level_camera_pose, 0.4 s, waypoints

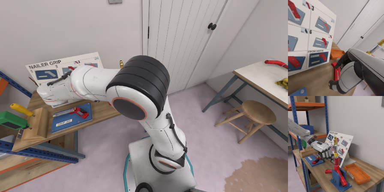R -294 536 426, 6 98 17, 54 -18 83, 31, tips 21 30 177, 22 103 178, 9 61 105, -15 57 94, -30 55 85. Base. Camera 615, 0 78 62, 100 0 0
R426634357506598517554482583031t500500500i500500500m500500500r500500500l500500500 B500500500

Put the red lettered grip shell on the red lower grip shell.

R434636362508597523587482546031m500501500
